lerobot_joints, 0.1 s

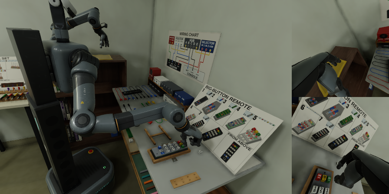R joints -33 41 40 105 42 -59 18, 301 -706 65, 5 -2 -100, 74 -67 5, 9, tips 17 29 124, 25 64 125, 6 44 75, -13 40 67. L joints 97 92 -56 122 -92 107 -98, 428 216 411, 0 0 -100, -82 -57 0, 96, tips 17 13 122, 29 -106 123, 6 -107 125, -18 -107 121. Torso joints 625. Camera -232 -870 555, 67 59 -44, 68 -73 6
{"right_j1.pos": -32.9, "right_j2.pos": 40.8, "right_j3.pos": 39.8, "right_j4.pos": 104.7, "right_j5.pos": 42.2, "right_j6.pos": -59.3, "right_j7.pos": 18.0, "right_grip.pos": 9, "right_thumb_x.pos": 16.9, "right_thumb_y.pos": 28.6, "right_thumb_z.pos": 123.7, "right_index_x.pos": 25.0, "right_index_y.pos": 64.1, "right_index_z.pos": 125.3, "right_middle_x.pos": 5.6, "right_middle_y.pos": 43.9, "right_middle_z.pos": 74.6, "right_ring_x.pos": -13.1, "right_ring_y.pos": 40.2, "right_ring_z.pos": 66.5, "left_j1.pos": 97.0, "left_j2.pos": 92.0, "left_j3.pos": -55.8, "left_j4.pos": 121.8, "left_j5.pos": -92.4, "left_j6.pos": 106.9, "left_j7.pos": -97.8, "left_grip.pos": 100, "left_thumb_x.pos": 16.9, "left_thumb_y.pos": 12.6, "left_thumb_z.pos": 122.0, "left_index_x.pos": 29.1, "left_index_y.pos": -106.0, "left_index_z.pos": 123.5, "left_middle_x.pos": 5.6, "left_middle_y.pos": -106.9, "left_middle_z.pos": 124.6, "left_ring_x.pos": -18.0, "left_ring_y.pos": -107.0, "left_ring_z.pos": 121.0, "t1.pos": 625.4}

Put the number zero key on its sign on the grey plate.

{"right_j1.pos": -25.6, "right_j2.pos": 46.0, "right_j3.pos": 36.8, "right_j4.pos": 93.8, "right_j5.pos": 43.2, "right_j6.pos": -56.2, "right_j7.pos": 15.5, "right_grip.pos": 9, "right_thumb_x.pos": 17.0, "right_thumb_y.pos": 28.5, "right_thumb_z.pos": 123.7, "right_index_x.pos": 24.8, "right_index_y.pos": 63.3, "right_index_z.pos": 125.3, "right_middle_x.pos": 5.6, "right_middle_y.pos": 43.9, "right_middle_z.pos": 74.1, "right_ring_x.pos": -13.1, "right_ring_y.pos": 40.2, "right_ring_z.pos": 66.2, "left_j1.pos": 97.0, "left_j2.pos": 92.0, "left_j3.pos": -55.8, "left_j4.pos": 121.8, "left_j5.pos": -92.4, "left_j6.pos": 106.9, "left_j7.pos": -97.9, "left_grip.pos": 100, "left_thumb_x.pos": 16.8, "left_thumb_y.pos": 12.6, "left_thumb_z.pos": 122.0, "left_index_x.pos": 29.1, "left_index_y.pos": -106.0, "left_index_z.pos": 123.5, "left_middle_x.pos": 5.6, "left_middle_y.pos": -106.9, "left_middle_z.pos": 124.6, "left_ring_x.pos": -18.0, "left_ring_y.pos": -107.0, "left_ring_z.pos": 121.0, "t1.pos": 625.4}
